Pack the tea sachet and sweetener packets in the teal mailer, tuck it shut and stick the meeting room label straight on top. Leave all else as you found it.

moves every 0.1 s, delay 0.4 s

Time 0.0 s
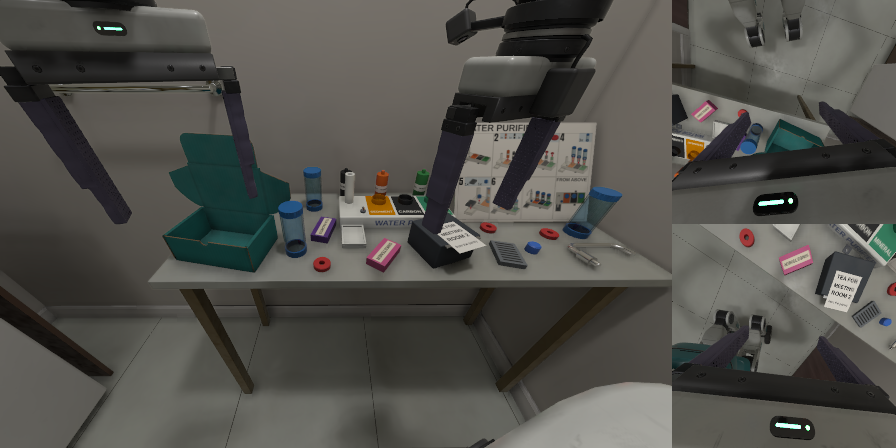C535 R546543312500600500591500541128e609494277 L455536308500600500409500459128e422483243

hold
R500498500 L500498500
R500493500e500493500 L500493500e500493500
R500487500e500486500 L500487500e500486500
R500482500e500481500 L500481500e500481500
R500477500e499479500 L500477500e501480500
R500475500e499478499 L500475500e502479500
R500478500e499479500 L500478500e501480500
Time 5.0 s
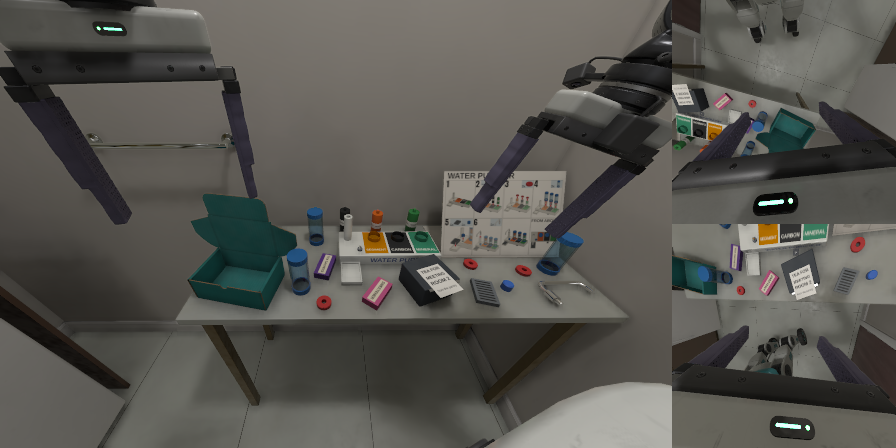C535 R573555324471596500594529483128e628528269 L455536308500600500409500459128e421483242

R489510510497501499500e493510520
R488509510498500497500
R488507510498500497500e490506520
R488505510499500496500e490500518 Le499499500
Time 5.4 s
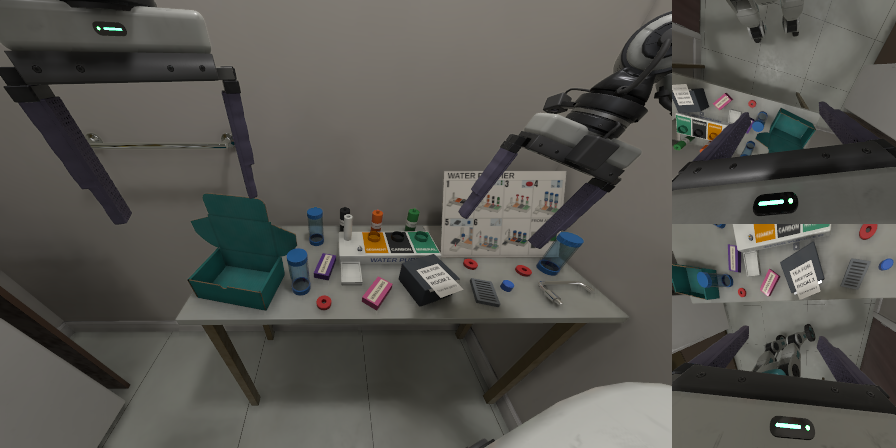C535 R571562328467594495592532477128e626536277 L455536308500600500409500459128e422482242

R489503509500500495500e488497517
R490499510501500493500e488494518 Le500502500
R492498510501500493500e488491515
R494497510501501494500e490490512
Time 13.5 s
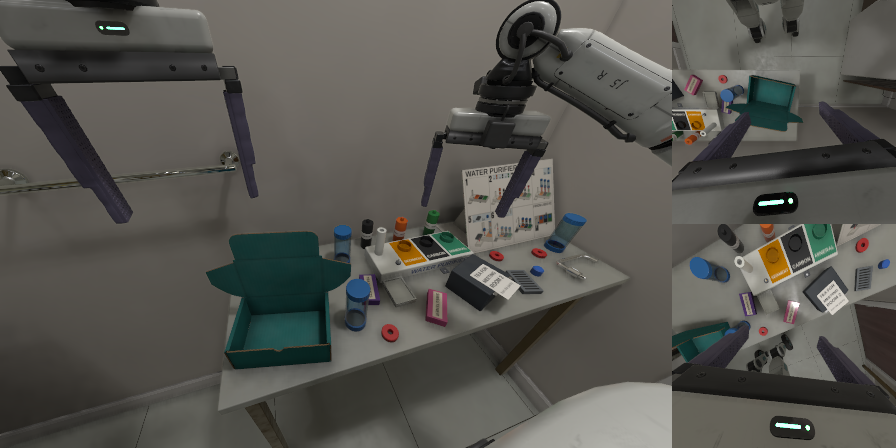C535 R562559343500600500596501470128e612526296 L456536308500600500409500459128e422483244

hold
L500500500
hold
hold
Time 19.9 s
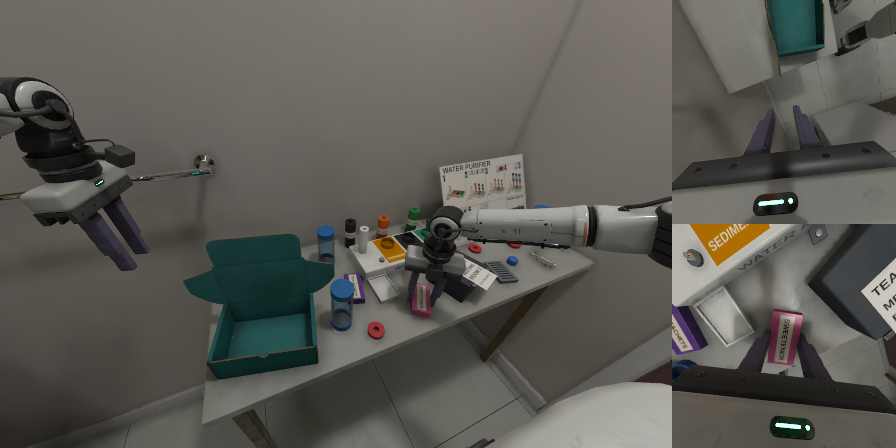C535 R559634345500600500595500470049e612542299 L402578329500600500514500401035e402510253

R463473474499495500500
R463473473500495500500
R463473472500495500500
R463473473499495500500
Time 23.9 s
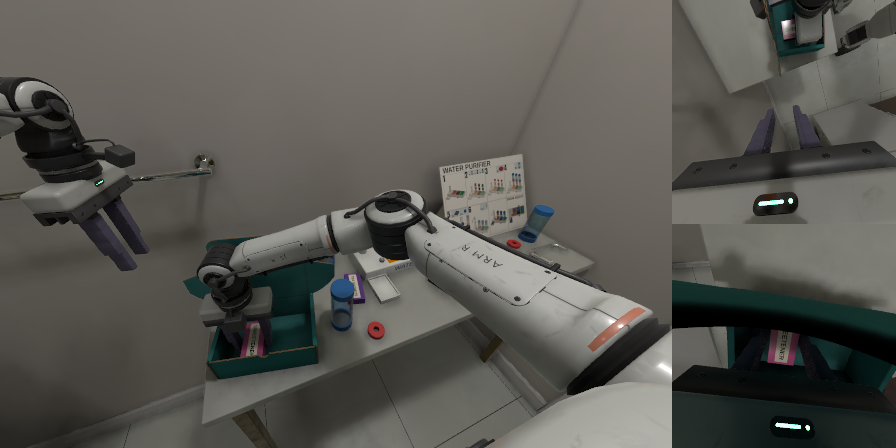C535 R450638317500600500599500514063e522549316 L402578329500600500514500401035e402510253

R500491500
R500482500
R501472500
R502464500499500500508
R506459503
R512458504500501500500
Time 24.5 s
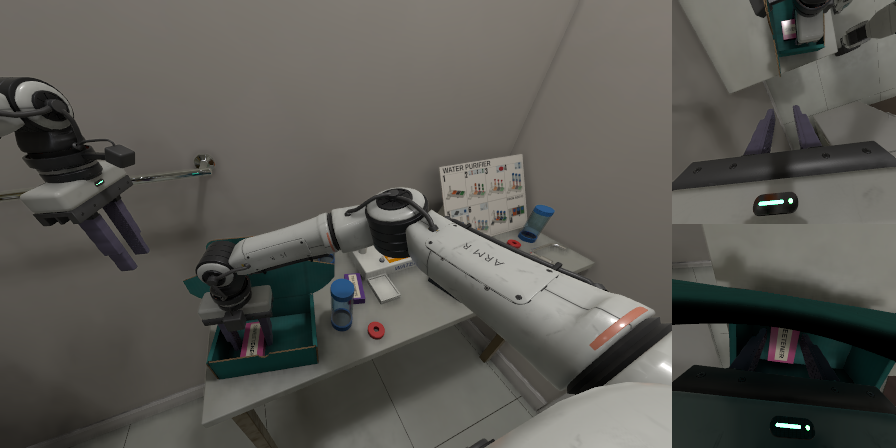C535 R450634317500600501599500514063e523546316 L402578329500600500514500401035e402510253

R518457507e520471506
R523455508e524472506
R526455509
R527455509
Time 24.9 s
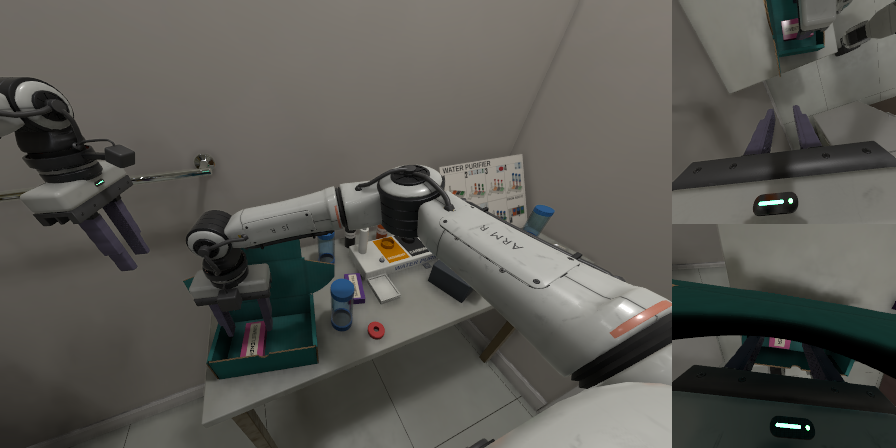C535 R453617318500600500599500513071e528537318 L402578329500600500514500401035e402510253

R526455510500501499500
R526455509
R527456509
R528457510499501499500
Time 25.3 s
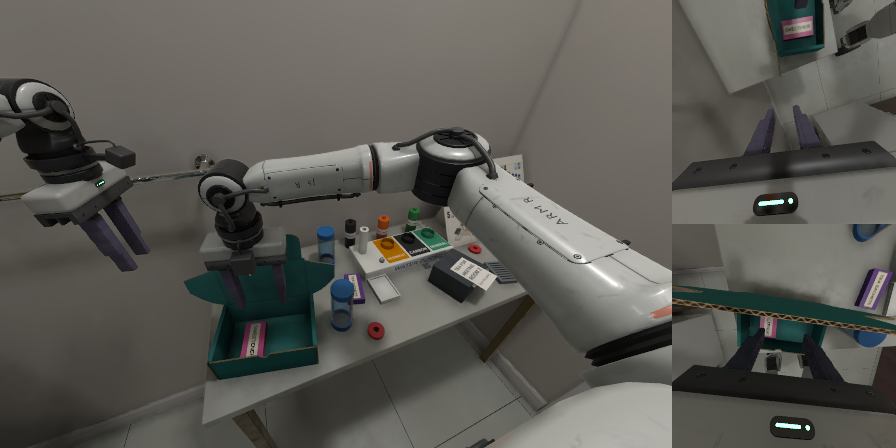C535 R464597322499600501599501513071e540526321 L402579329500600500514500401035e402510253

R529461513
R531467515
R534475518500501500500e529490496
R538482522
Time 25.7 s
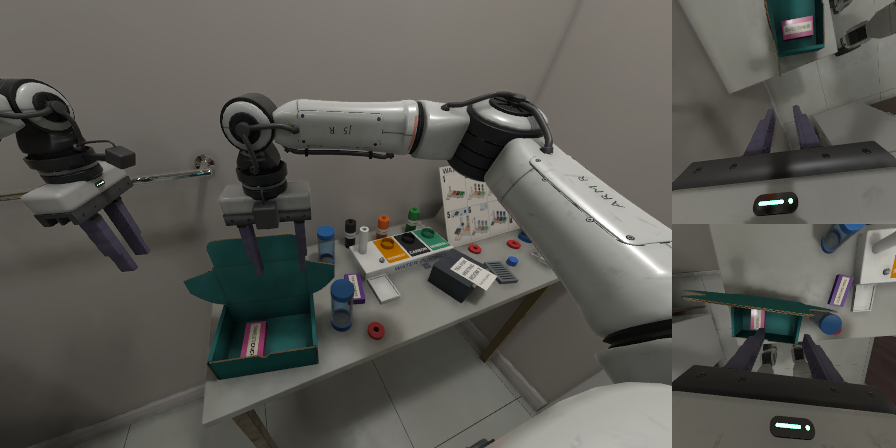C535 R476578326500600500599500512071e551518320 L402579329500600500514500401035e402510253

R541490525
R541497527
R539505526500501499500
R535513524
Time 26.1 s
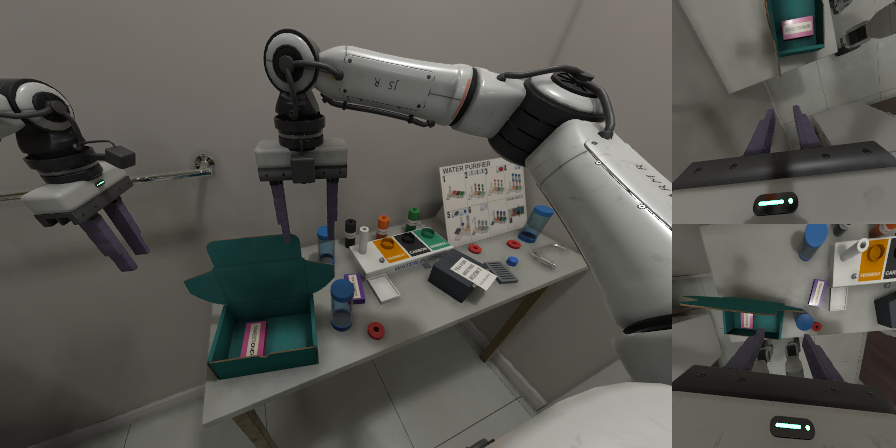C535 R491566334499600500599501511071e564514318 L402579329500600500514500401035e402510254

R527521521
R519529519500501500500
R511538515e509514501
R504546512e505515502
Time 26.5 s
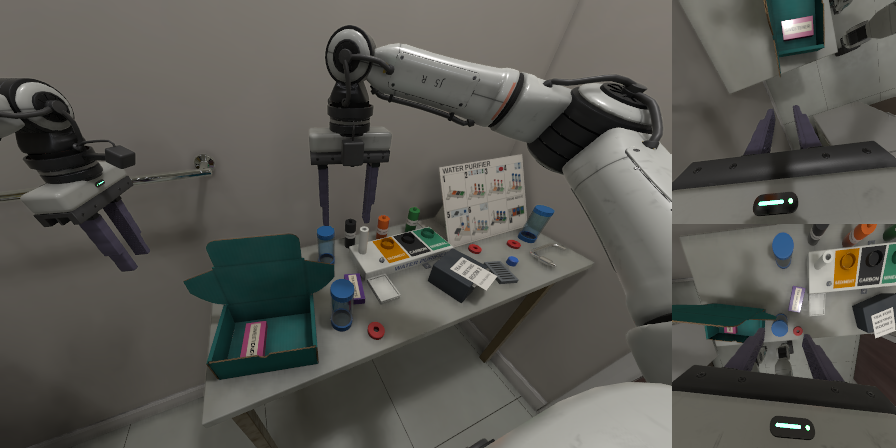C535 R509567345500600500600500510071e576518317 L402578329500600500514500401035e402510253

R500550510501501499500
R499552509
R499552509
R499552509
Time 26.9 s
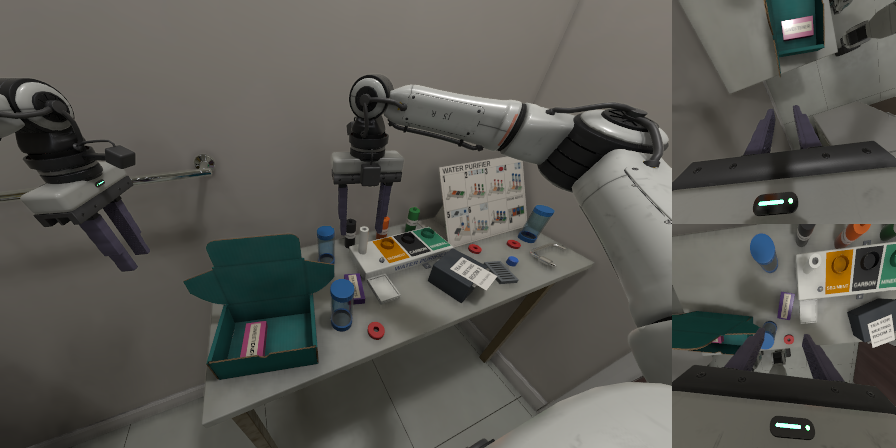C535 R514584352500600499600500509071e581525318 L402578329500600500514500401035e402510253

R498549507500501501500
R498543505
R499531503
R500519501501500500500
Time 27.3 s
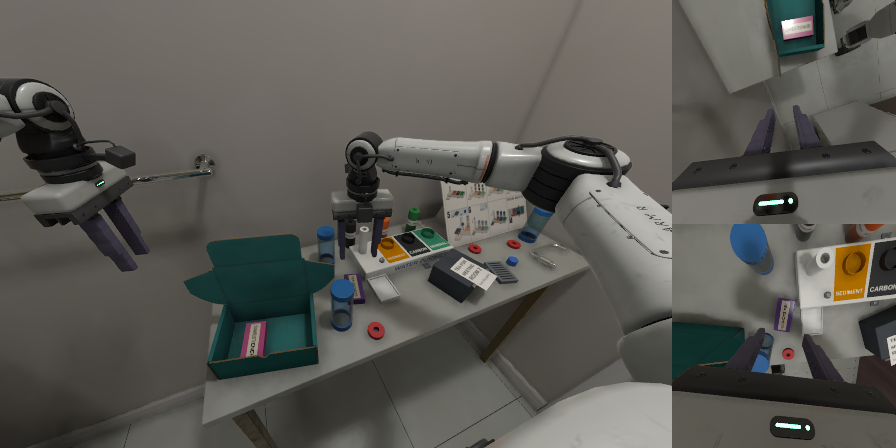C535 R514607356501600500600499508071e579534320 L402579329500600500514500401035e402510253

R501508500
R500502500
hold
hold
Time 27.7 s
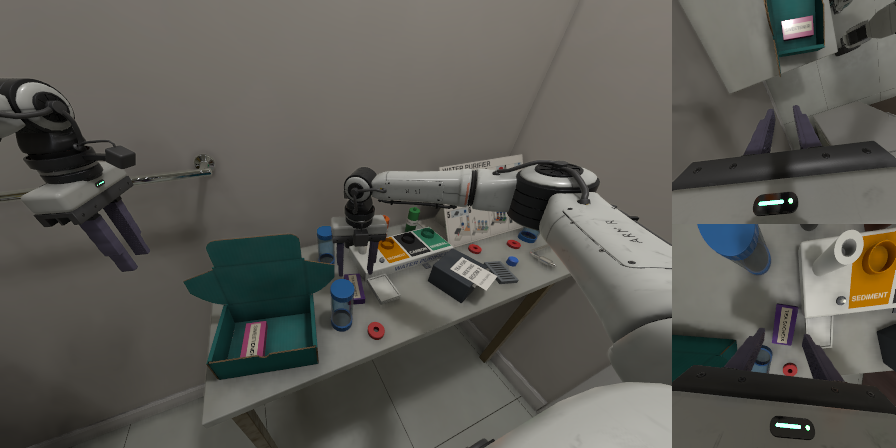C535 R514621357500600500600500507071e577541320 L402579329500600500514500401035e402510253

R500505498500500500492
R500512496e501501500
R501521494
R500525494
R500526496
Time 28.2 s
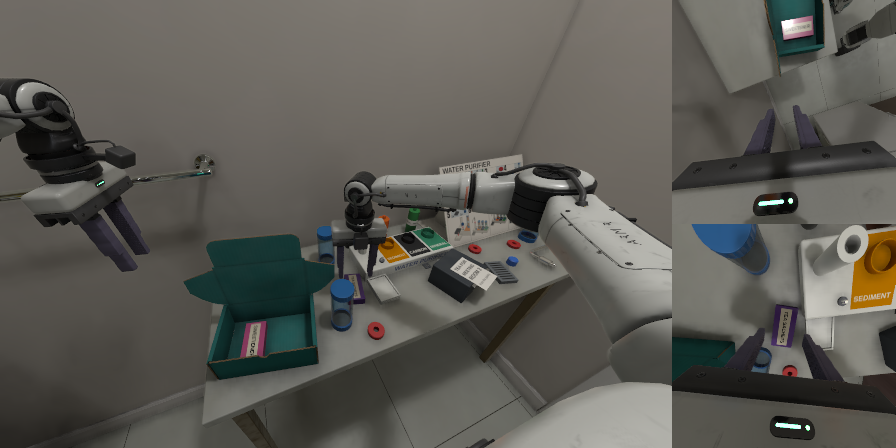C535 R514623357500600500600500507071e578541320 L402579329500600500514500401035e402510253

R500523499
R500519500
R500514500
R500508500
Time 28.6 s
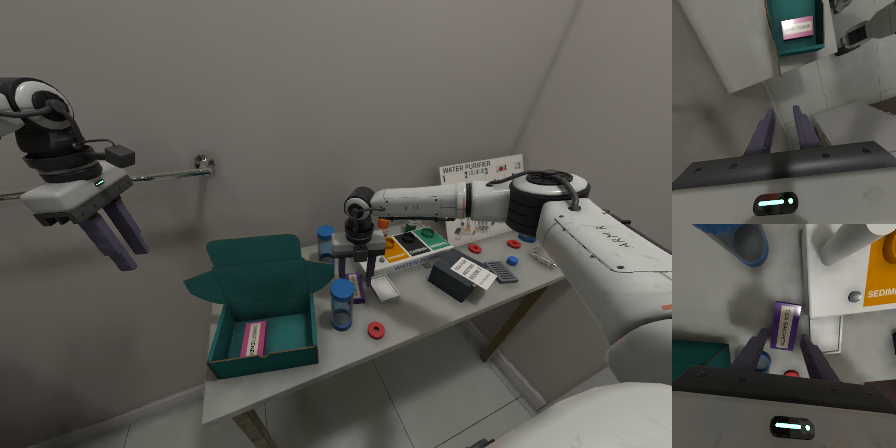C535 R514633355500600500600500507063e577544320 L402578329500600500514500401035e402510253

hold
hold
R500500500500500500491
hold
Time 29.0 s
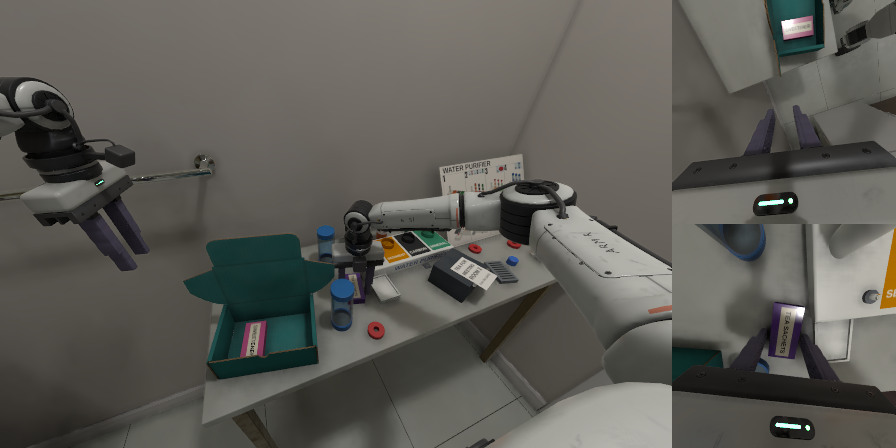C535 R514639355500600500600500507063e576547320 L402578329500600500514500401035e402510253

hold
hold
hold
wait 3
R500500500500500500497
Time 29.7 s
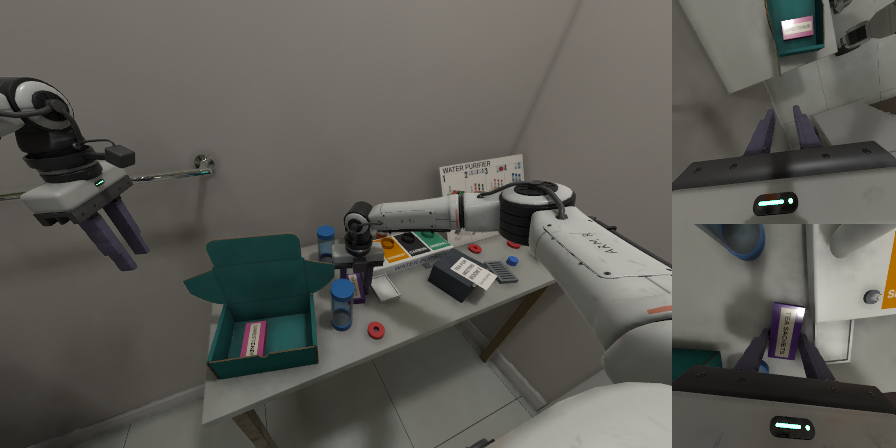C535 R514639355500600500600500507054e576547320 L402578329500600500514500401035e402510253

R500500500500500500496
hold
R500500500500500500497
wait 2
R500495500
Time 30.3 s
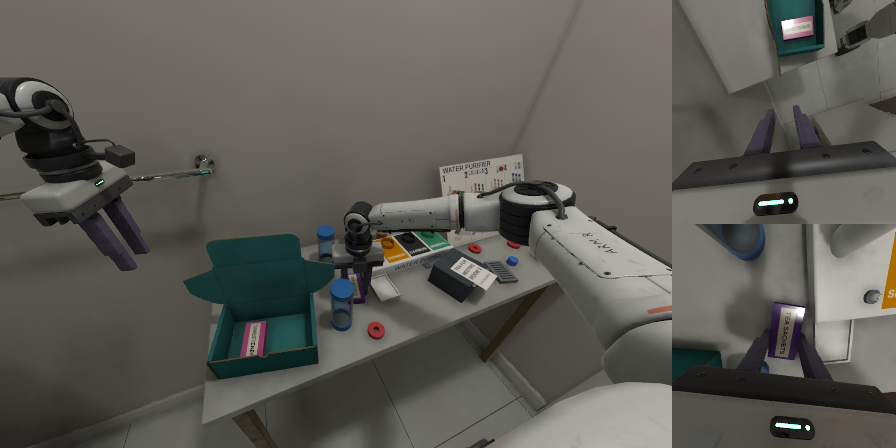C535 R514639355500600500600500507048e576547320 L402578329500600500514500401035e402510253

R500487500
R500474500
R500461500
R500453500
R500448500
R500446500500499500500e503475498
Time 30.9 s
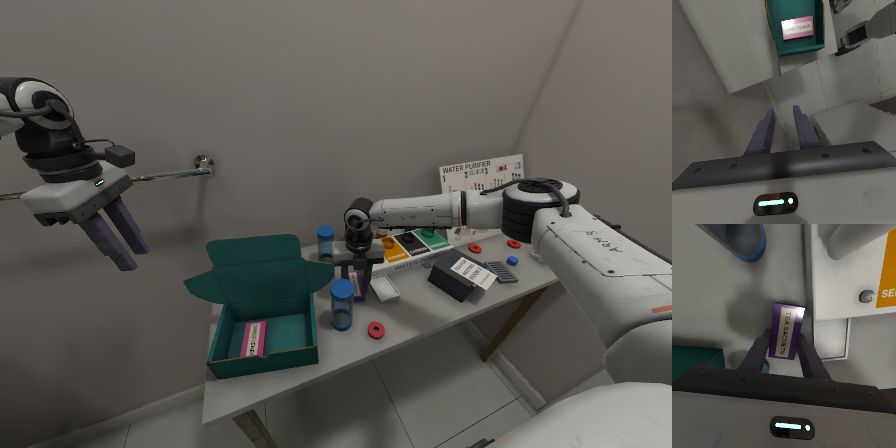C535 R514633355500600500600500507048e577545320 L402578329500600500514500401035e402510253

R500445500
R500446500
R500446500
R500446500499499500500
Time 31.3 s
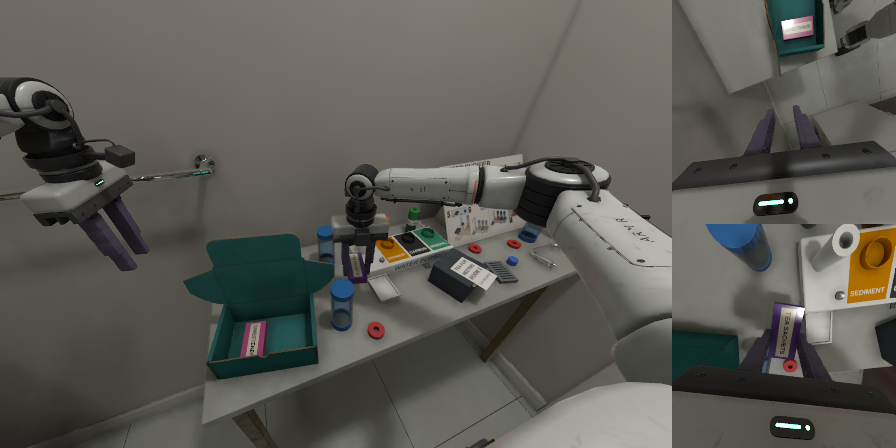C535 R514611355500600501600500508048e580535319 L402578329500600500514500401035e402510253

R499446500
R497450497
R493456493e489478498
R486464488500499499500
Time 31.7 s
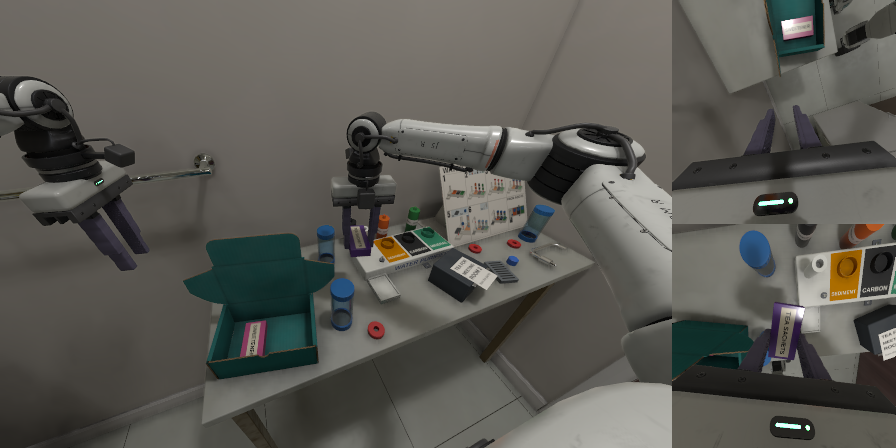C535 R514586355499600500600501509048e579526318 L402578329500600500514500401035e402510253

R479472483
R473482476
R467491470
R462497466500499500500
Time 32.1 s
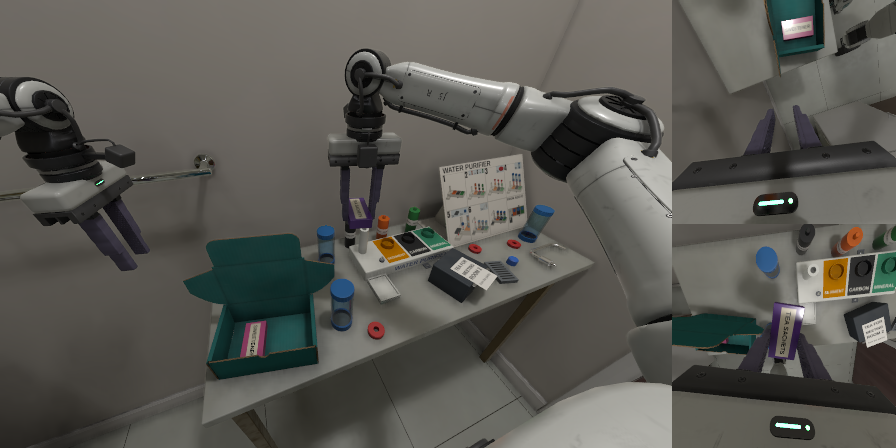C535 R510567352500600500600500510048e575518317 L402578329500600500514500401035e402510254

R460499465e473490499
R460500465
R460502465500499501500
R464507468
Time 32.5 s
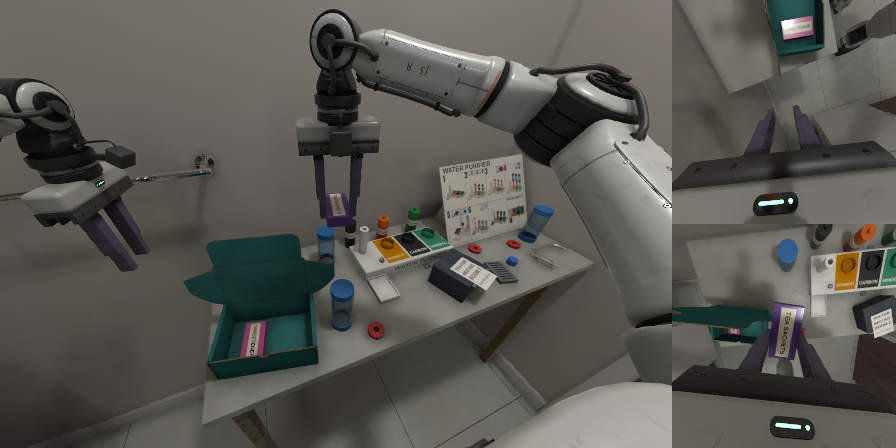C535 R496562339501600500599499511048e565514318 L402578329500600500514500401035e402510253

R470514473
R476523479
R483532485
R490541491499499500500
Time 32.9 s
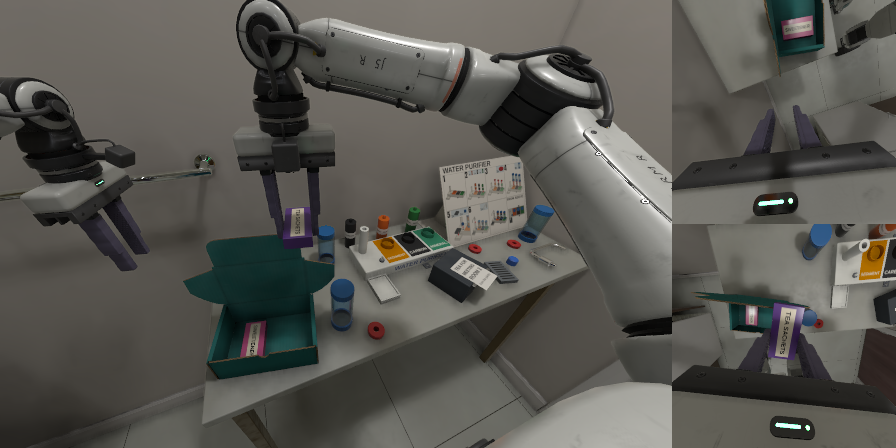C535 R479563325500600501599500512048e552510317 L402578329500600500514500401035e402510254

R496549497e498519506
R499553500500499501500
R500553500
R500552500
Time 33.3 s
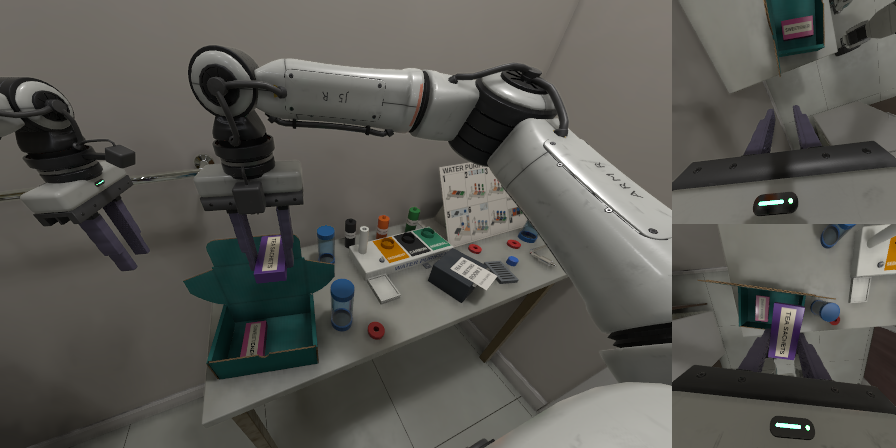C535 R471577318501600500599499512048e545516319 L402578329500600500514500401035e402510254

R500551500
R500542500500499500500
R500527500
R500513500
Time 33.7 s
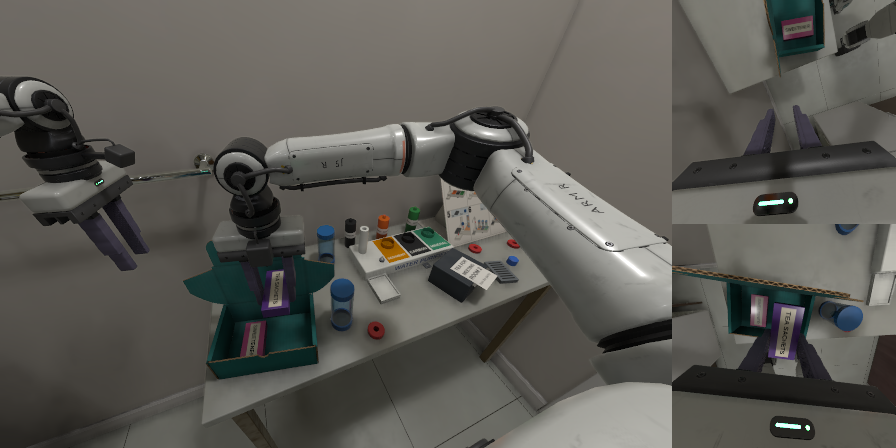C535 R471600318500600500599500513048e545526321 L402578329500600500514500401035e402510253

R500505500
hold
hold
hold
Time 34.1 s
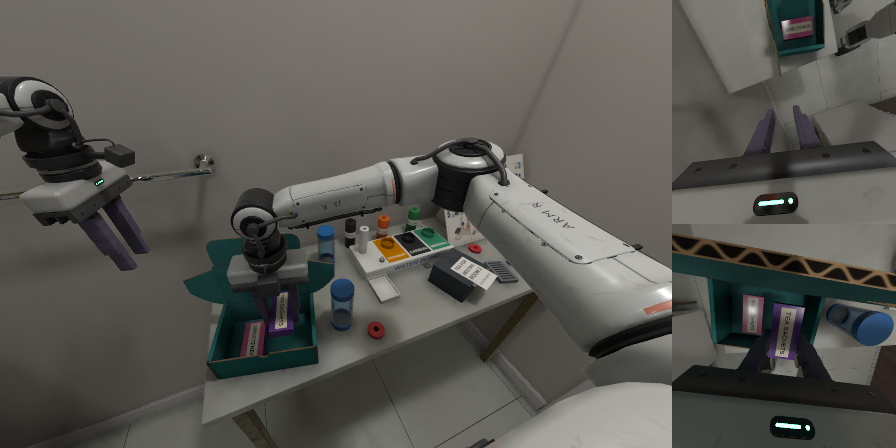C535 R471613317500600500599500514048e544533322 L402578329500600500514500401035e402510253

R500507499
R500516499
R500529499
R500539500
R500540500e495517500
